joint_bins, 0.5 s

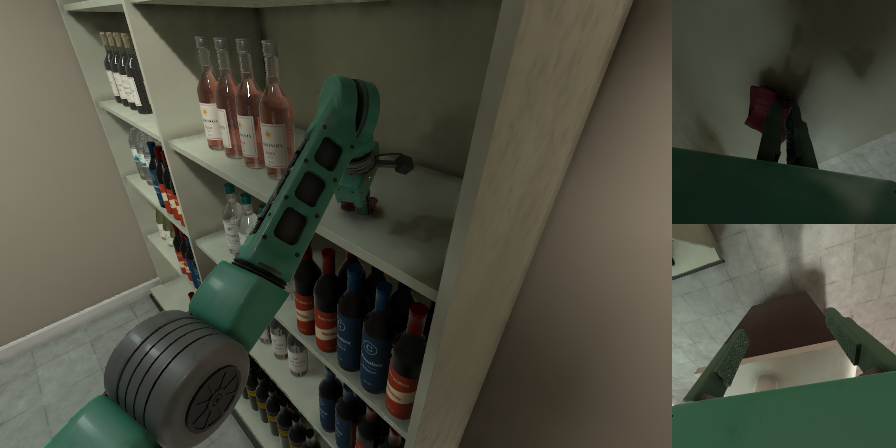R joints 3 -43 57 104 109 161 106, 317 -253 967, 0 0 -100, 0 -100 0, 104. L joints 15 61 32 33 132 125 53, 704 437 1280, 40 17 -90, -83 -35 -44, 8. Torso joints 354. Base. Head 46 32. Camera 263 64 1600, 59 61 -52, 72 -70 0

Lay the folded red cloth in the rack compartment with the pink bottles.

128 128 128 128 128 128 128 255 128 115 139 135 122 137 123 80 128 128 128 128 128 128
